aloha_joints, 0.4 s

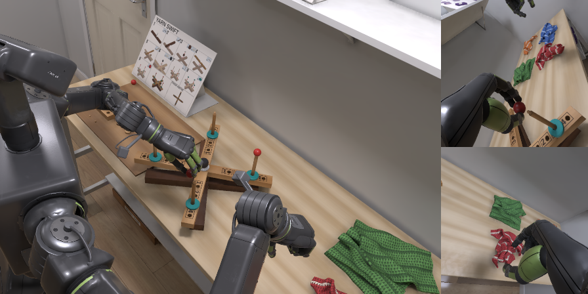R joints 69 72 -44 116 -109 89 -140, 460 -343 319, -1 0 -100, 100 -4 -1, 22, tips 15 21 124, 15 73 125, 7 44 74, -9 40 66, -21 39 59. L joints 56 38 -62 139 32 -73 37, 399 15 239, 38 -15 -91, -59 72 -36, 16, tips 15 -30 124, 24 -63 126, 7 -60 125, -10 -43 56, -22 -41 51. Torso joints 451. Base. Camera 74 -659 1023, 39 63 -67, 89 -45 9
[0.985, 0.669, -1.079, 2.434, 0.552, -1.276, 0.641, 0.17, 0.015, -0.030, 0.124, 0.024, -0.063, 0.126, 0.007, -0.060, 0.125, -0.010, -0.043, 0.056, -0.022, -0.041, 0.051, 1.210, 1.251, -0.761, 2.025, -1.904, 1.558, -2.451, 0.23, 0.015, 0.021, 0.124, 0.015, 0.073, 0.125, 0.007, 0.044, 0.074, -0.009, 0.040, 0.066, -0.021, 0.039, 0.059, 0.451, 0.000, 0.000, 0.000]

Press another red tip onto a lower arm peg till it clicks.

[0.920, 0.653, -1.141, 2.437, 0.339, -1.222, 0.605, 0.01, 0.018, -0.040, 0.121, 0.022, -0.056, 0.124, 0.007, -0.057, 0.124, -0.010, -0.043, 0.057, -0.022, -0.041, 0.051, 1.210, 1.251, -0.761, 2.025, -1.904, 1.558, -2.451, 0.23, 0.016, 0.022, 0.124, 0.015, 0.073, 0.125, 0.007, 0.044, 0.074, -0.009, 0.040, 0.066, -0.022, 0.039, 0.059, 0.451, 0.000, 0.000, 0.000]
